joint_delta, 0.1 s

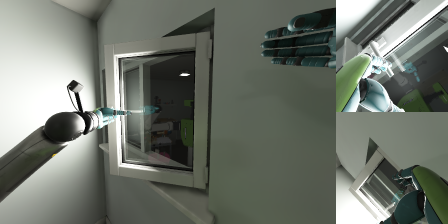R joints 42 118 22 125 90 -29 134, 311 -213 1630, 52 85 10, 79 -53 31, 96, tips 15 -12 123, 21 106 124, 4 106 125, -13 107 122, -28 104 102. L joints 86 38 -44 105 -149 67 -47, 647 138 1477, 68 -73 0, -73 -68 -3, 96, tips 15 12 123, 21 -106 124, 4 -106 125, -13 -107 122, -28 -104 102. Camera 141 -10 1517, 99 -10 -8, -10 -99 0

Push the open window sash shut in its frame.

L503486495451516461473500
